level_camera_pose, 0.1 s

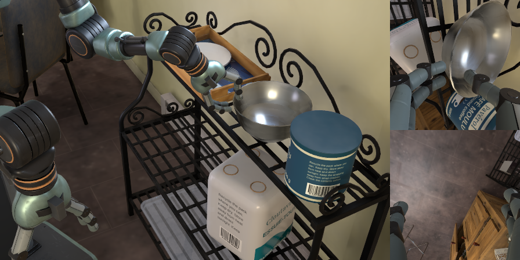R -222 646 514, 0 100 0, 61 0 80, 126, tips 0 -75 146, 12 74 147, -12 74 147. L 99 756 1087, 58 79 19, 75 -61 24, 24, tips 0 21 145, 12 -20 146, -12 -20 147. Camera 1771, 0 62 79, 100 0 0
R445661379500600500561500580126t500500500i500500500m500500500 L525689522558579519575439524024t500500500i500500500m500500500

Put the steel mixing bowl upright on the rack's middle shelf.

L525690522558579519575439524024m500499500
